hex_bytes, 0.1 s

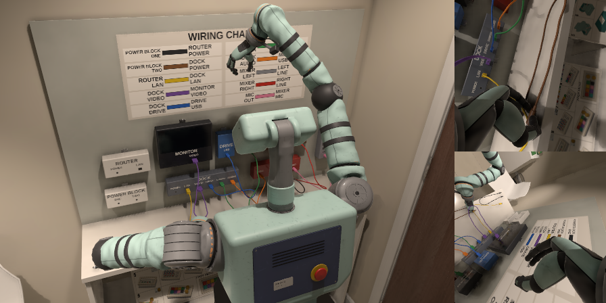R 53 301 1118, 13 84 52, -98 19 -6, 31, tips 13 17 105, 17 61 105, 4 61 105. L -132 922 936, -36 93 1, -4 0 -100, 1, tips 14 -29 90, 15 -48 91, 5 -37 55. Base. Camera 921, 0 48 88, 100 -1 0

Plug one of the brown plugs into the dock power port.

8008008008008008009E58008008008008008008008008007F08087D8800800800FFF80B7BD7CF80D84D7CE800800800800800800
